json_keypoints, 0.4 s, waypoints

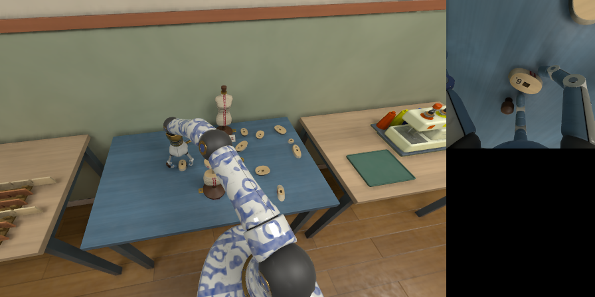R 632 260 18, 0 0 -100, -100 1 0, 114, tips 0 -111 127, 36 21 146, -36 21 147. Base. Camera 17 139 803, 65 -10 -76, -15 -99 0
{"arm": {"points": [632.6, 259.8, 137.7, 699.0, 259.7, 17.4, 565.5, 261.0, 17.9], "thumb": [0.0, -111.4, 126.6], "index": [36.1, 20.6, 146.4], "middle": [-36.0, 20.6, 146.9]}, "base": [0.0, 0.0, 0.000]}

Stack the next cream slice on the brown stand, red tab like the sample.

{"arm": {"points": [632.6, 259.8, 137.7, 690.8, 259.8, 17.6, 573.7, 260.9, 17.9], "thumb": [0.0, -111.2, 126.7], "index": [23.7, 13.9, 147.5], "middle": [-23.2, 13.2, 147.4]}, "base": [0.2, 0.1, 0.000]}
